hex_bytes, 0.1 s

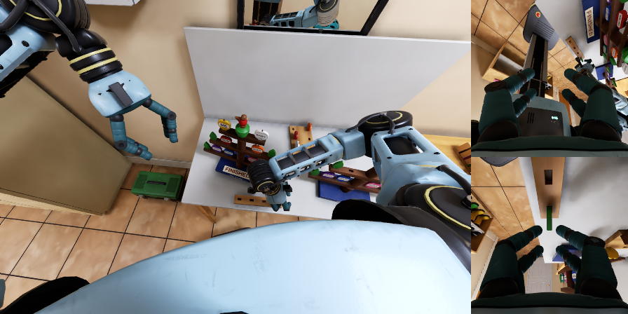R 179 586 155, 50 87 -6, 10 0 99, 19, tips 19 -18 131, 19 17 131, -19 18 131, -19 -18 131. L -164 271 191, 29 91 -31, 73 0 68, 43, tips 19 29 131, 19 -30 131, -19 -30 131, -19 29 131. Base. Head -14 60. Camera 661, 0 87 50, 100 0 0

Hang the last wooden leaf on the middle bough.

826803842800800800D388008008008008008008008008008008008008008008008008008009DB800800800800800800800800800800800800800800800800800
